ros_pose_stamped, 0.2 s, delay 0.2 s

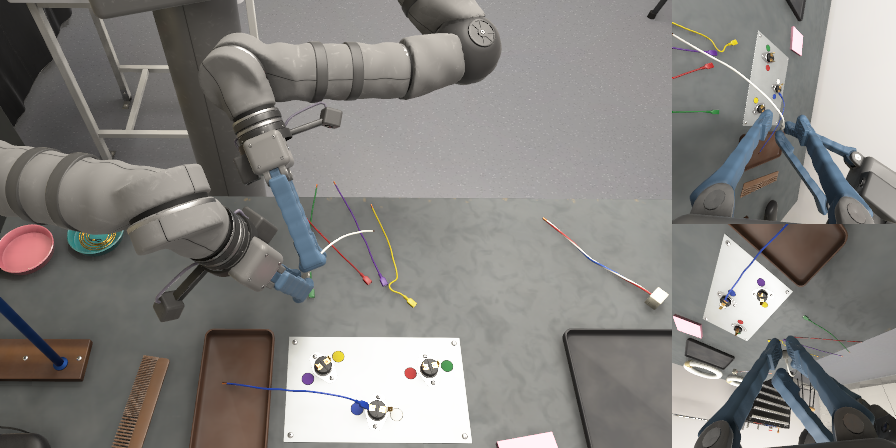R 589 23 142, -4 44 -89, -86 -47 -19, 7. L 562 53 157, 81 13 -58, 59 -18 79, 36. Camera 950 -39 805, -54 17 -82, 30 95 0
right_pose: {position: {x: 0.5890, y: 0.0233, z: 0.1421}, orientation: {x: -0.848, y: 0.478, z: 0.131, w: 0.188}}
right_gripper: {position: 0.0072}
left_pose: {position: {x: 0.5617, y: 0.0527, z: 0.1574}, orientation: {x: 0.661, y: 0.592, z: 0.389, w: 0.246}}
left_gripper: {position: 0.0364}

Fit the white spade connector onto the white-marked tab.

right_pose: {position: {x: 0.5890, y: 0.0232, z: 0.1421}, orientation: {x: -0.848, y: 0.478, z: 0.132, w: 0.188}}
right_gripper: {position: 0.0000}
left_pose: {position: {x: 0.5696, y: 0.0543, z: 0.1519}, orientation: {x: 0.661, y: 0.592, z: 0.389, w: 0.248}}
